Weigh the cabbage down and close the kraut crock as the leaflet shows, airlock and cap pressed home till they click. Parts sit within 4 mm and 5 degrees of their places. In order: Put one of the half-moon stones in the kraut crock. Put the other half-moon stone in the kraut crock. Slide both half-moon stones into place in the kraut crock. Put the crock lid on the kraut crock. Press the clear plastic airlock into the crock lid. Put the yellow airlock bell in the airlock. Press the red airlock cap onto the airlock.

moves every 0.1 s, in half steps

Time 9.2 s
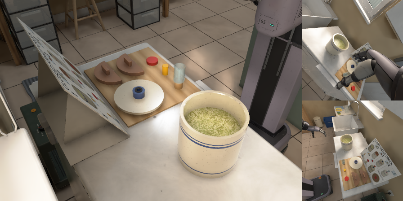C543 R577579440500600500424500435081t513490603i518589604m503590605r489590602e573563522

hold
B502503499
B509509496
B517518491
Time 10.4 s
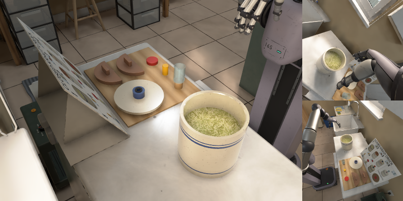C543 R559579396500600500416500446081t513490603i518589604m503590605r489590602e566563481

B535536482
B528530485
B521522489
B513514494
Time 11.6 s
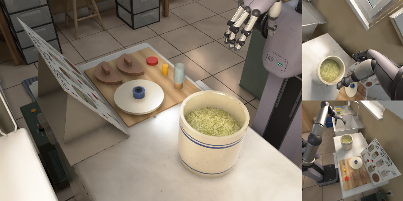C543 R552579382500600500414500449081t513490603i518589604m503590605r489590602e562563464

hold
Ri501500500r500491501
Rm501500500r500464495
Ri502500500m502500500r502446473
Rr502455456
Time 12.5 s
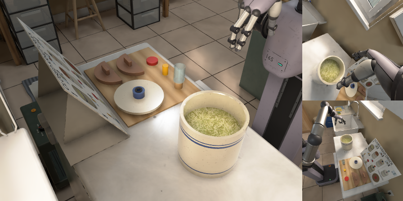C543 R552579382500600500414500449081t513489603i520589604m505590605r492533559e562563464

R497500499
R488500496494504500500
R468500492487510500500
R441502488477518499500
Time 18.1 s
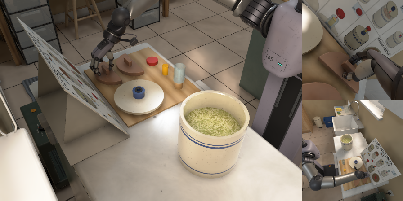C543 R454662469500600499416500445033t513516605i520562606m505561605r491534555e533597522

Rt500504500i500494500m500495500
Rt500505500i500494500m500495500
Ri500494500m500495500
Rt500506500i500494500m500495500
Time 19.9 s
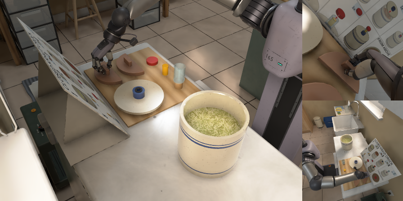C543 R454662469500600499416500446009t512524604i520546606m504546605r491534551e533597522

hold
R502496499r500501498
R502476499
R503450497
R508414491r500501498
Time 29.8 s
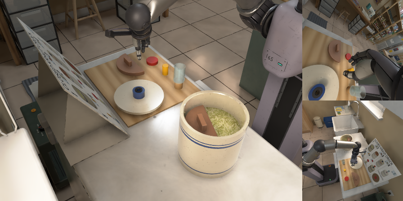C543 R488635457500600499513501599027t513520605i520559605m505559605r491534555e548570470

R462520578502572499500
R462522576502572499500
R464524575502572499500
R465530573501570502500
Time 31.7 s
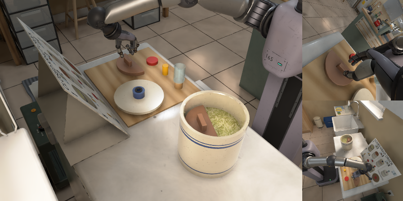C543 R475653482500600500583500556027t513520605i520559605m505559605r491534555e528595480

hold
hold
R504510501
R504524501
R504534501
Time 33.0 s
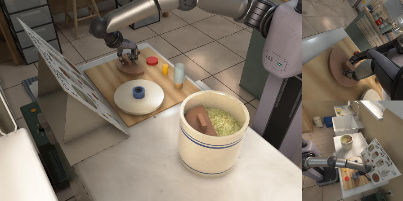C543 R476661482500600500583500556024t513521605i520557605m505558605r491534555e527598481

Rt500506500m500496500
Rt500505500i500495500m500494500
Rt500504500i500495500m500494500
Rt499505500i500495500m500495500
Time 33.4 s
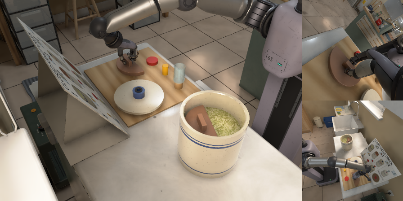C543 R476661482500600500583500556012t513526605i520551605m505551606r491534555e527598481

Rt499500500i500495500m500494500
Rt500503499i500498499m500498499
Rt501510497i499496498m500496498r500500499
Rt502516494i499494497m499494496r500500497
Rt502518494i499493498m499493497
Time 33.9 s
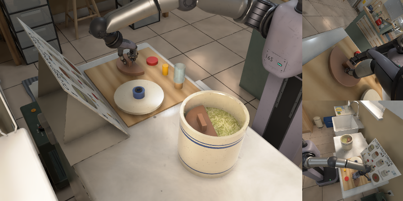C543 R476662482500600500583500556010t513528605i520550605m506550605r491534554e527598481

Rm499493497
Rt501516495r500500498
Rr500500498
Ri498492497r500500498
hold
R504494499r500501498
R504474499
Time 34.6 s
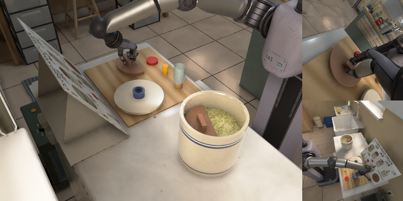C543 R476661482500600500583500556009t513528605i519550605m505550605r491534550e527598481

R505448496500498500500
R512416486500490500500t502516494r500501498
R524394469500478500500
R539392447501460502500
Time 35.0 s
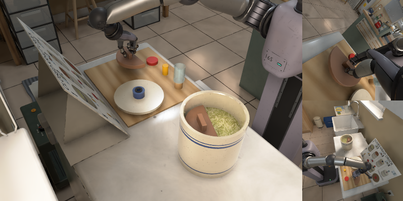C543 R476652481500600500581500559009t513528605i519550605m505550605r491536548e530591480

R555402429501444502500e562402471
R564424418500434500500
R566440413500430500500
R564452412500428500500
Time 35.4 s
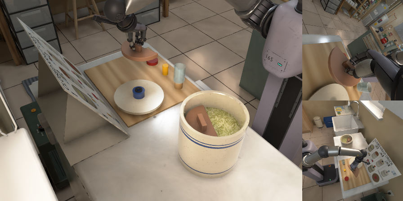C543 R486636467500600500552500585009t513528604i519550605m505550605r491536547e542575474

R564456412500428500500
R564456414500428500500e569450479
R563456416500428500500e565454487
R562458419500426500500e565460491
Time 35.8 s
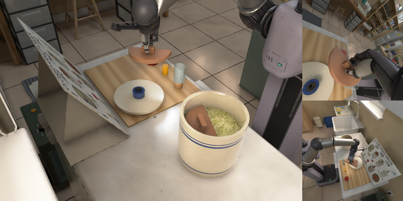C543 R497628451500600500510500599009t513528604i519550605m505550605r491536547e555565470

R560460419500426500500e561464495
R560460419500428500500e558470498
R558460420500428500500e553472502
R557462422500428500500e549476507
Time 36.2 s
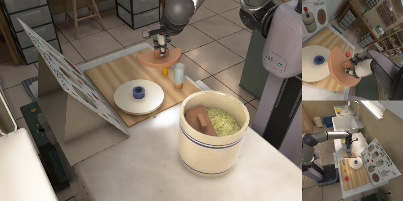C543 R507622437500600500465500594009t513528604i519550605m505550605r491536547e565559469

R557464424500428500500
R555468425500428500500
R555474425500428500500
R554480428499426498500
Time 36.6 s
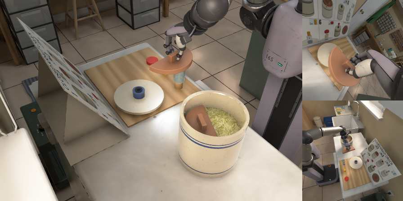C543 R517617423500600500428500570009t513528604i519550605m505550605r491536547e573556470

R554484428497426499500e514490518
R552486428498428501500e502492520
R552490428498428501500e482498523
R551492431500428500500e475500521
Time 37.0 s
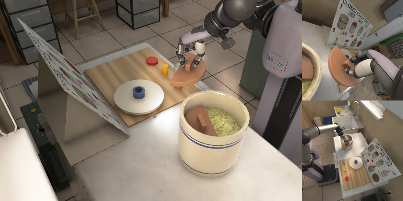C543 R525615412500600500407500536009t513528604i519550605m505550605r491536547e574555473

R551494431499426498500e476502516
R549494431499426498500e480504511
R550494433498428501500t501515494m500492496e481506506
R548496434498430501500e476508504
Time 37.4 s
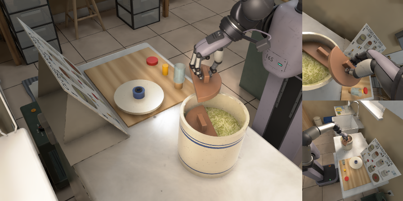C543 R534614398500600500401500486009t513528604i519550605m505550605r491536547e570555475

R546496436498432501500
R541500445500438500500
R535504453499446498500
R527512466499460498500
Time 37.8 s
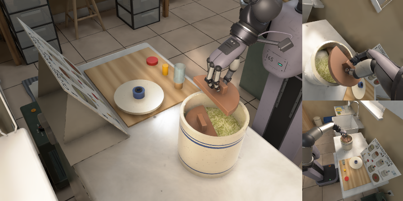C543 R542615388500600500414500450009t513528604i519550605m505550605r491536547e566557474

R520520477498472501500
R511518488
R506508494500494500500
hold
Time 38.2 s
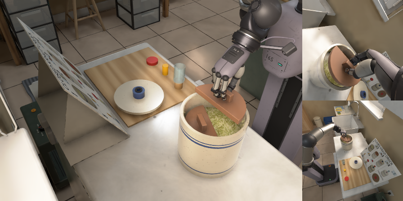C543 R544618384500600500420500439009t513528604i519550605m505550605r491536547e564558473

hold
hold
hold
hold
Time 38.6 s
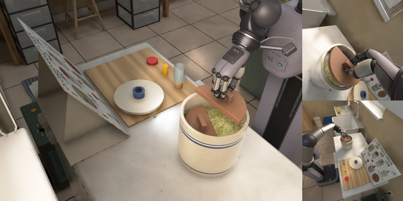C543 R544618384500600500421500439009t513528604i519550605m505550605r491536547e564558473

R501498502
hold
hold
hold
R502504499
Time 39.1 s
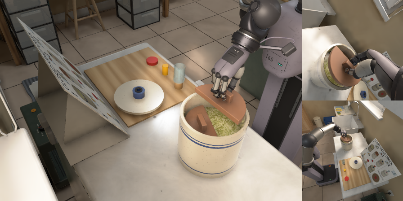C543 R544618385500600500421500439009t513528604i519550605m505550605r491536547e564558473

R503512497
R503524497500502500500
R504532499e497504490
R504538501e497506490
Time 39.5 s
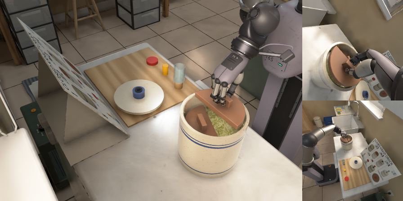C543 R544623384500600500420500440009t513528604i519550605m505550605r491536547e564559472

R504542501e498506488
R504544501e502504487
R503542501e502504487
R503538501e502504487
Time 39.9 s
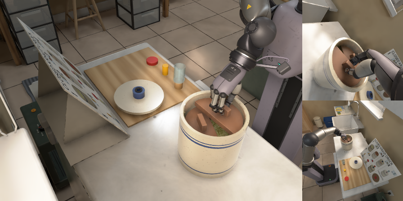C543 R544630384500600500420500440009t513528604i519550605m505550605r491536547e564560470

R501532502e500504487
R500524500
R500520500t501516495m500494498
R500516500i500495498m500496499
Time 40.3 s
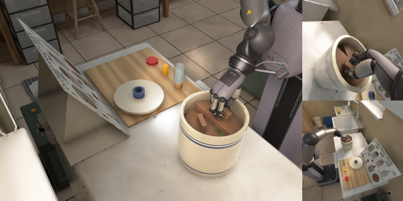C543 R545634384500600499420499440009t512526605i519548604m505548604r491536547e564560468

hold
hold
R500502500
R500490500
R497480499
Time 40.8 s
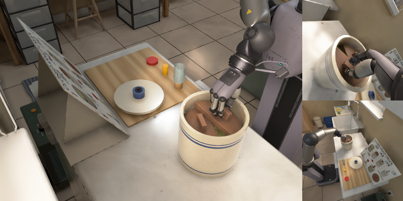C543 R544633384500600500420500440010t512527605i520548604m506549604r491536547e564560468

R499474498t502518494
R500478500
R503486501m499493497
hold
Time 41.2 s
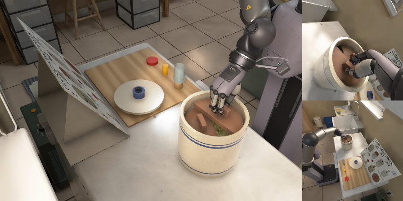C543 R544631384500600500420500440009t512528604i520550605m506550605r491536547e564560470

hold
hold
R500496500501500496500
R498496501501502491500
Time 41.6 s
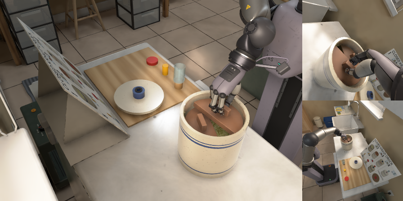C543 R544630384502600500420502440009t512528604i520550605m505550605r491536547e564560470

R498506501501502491500
R500516500
R502522499
R502522499
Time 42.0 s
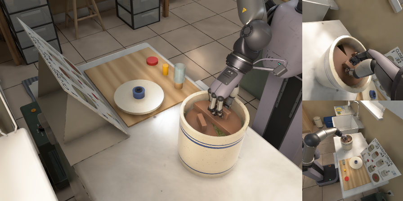C543 R544633384505600501420504440009t513528605i520549605m505550605r491536547e562561469

R500522500
R497520499
R497518499
Rt502518494m500496500
R498518501
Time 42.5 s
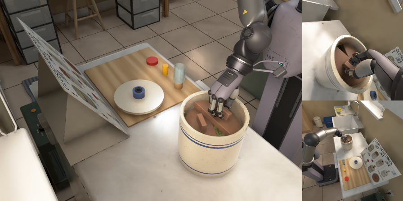C543 R544634384504600500420503440009t513526605i520548604m505548603r491536547e563561468

hold
hold
R498500501e490506503
R498484501503502497500
R499476496501514497500
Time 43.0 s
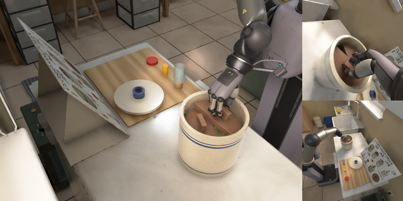C543 R544633384505600501419504441010t513527605i520549605m505549605r491536547e562561469

R502474493499526498500
R508480491500536500500
R508488491500540500500i498492497m499493496
R506494492500542500500
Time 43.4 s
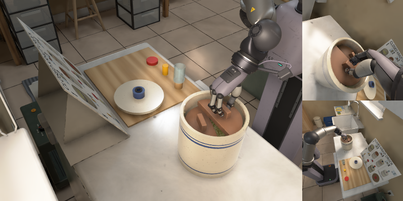C543 R544630383505600500409505460009t513528605i520550605m505550606r491536547e567561465

R503496491500542500500
R503496491501538502500
R504496492501532502500e516508472
hold
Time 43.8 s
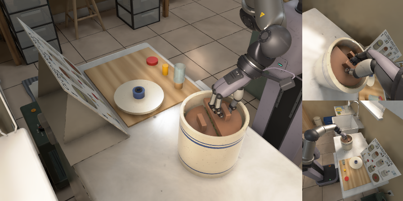C543 R545630381505600499402504481009t513528605i519550605m505550605r491536547e572562459

R502498499500510500500
hold
hold
hold
R504498501499498498500
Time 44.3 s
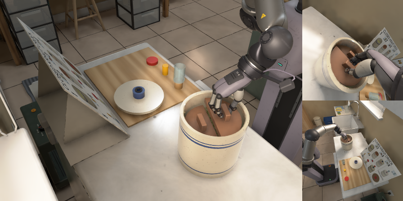C543 R545630381505600499401505484009t513528605i519550605m505550605r491536547e572562458

R507502502
R507508502499500496500
R505514503
R503518501
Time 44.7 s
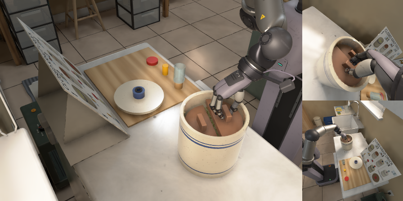C543 R546632381507600498402506483009t513528605i519550605m505550605r491536547e571562458

R500520500e489508493
R500516500e484510495
R500512500e480510498
R501506502
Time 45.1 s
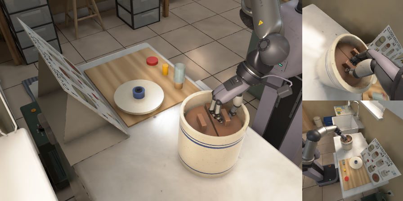C543 R546635381507600498402506483009t513528605i519550605m505550605r491536547e569564457

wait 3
R502500499t501508498i499496499m500496499
Rt499500500i500499500m500499500
Rt500498500i500502500m500502500
Rt500497500i500503500m500503500
